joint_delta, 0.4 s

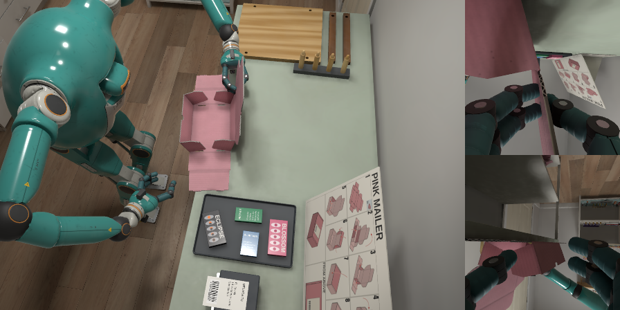R joints 56 101 -88 116 19 40 -66, 345 -259 17, 26 89 -38, -97 24 -10, 53, tips 0 -36 146, 12 35 147, -12 35 147. L joints 89 74 -95 99 27 31 -43, 539 97 104, 26 -94 -23, 96 26 3, 0, tips 0 6 145, 12 -9 146, -12 -6 146. Torso joints 423. Base. Camera 692 -752 1095, -11 50 -86, 99 16 -3

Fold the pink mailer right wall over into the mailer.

R500500500500500500501501t500500500i500500500m500500500 L478497519496473522424500t500473483i500525486m500513495 B500500500
